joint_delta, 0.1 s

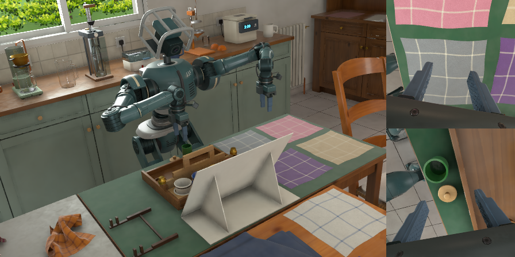R joints 88 42 -79 133 -84 98 3, 308 -127 131, 0 0 -100, 100 -5 0, 71. L joints 122 62 -113 109 -74 92 -59, 418 300 179, -1 0 -100, 97 -23 -1, 54. Torso joints 302. Base. Camera 1763 -940 901, -78 47 -41, 55 83 -9

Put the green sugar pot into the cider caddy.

R500501500500500500499500 L500499500500500500500500 B493522499
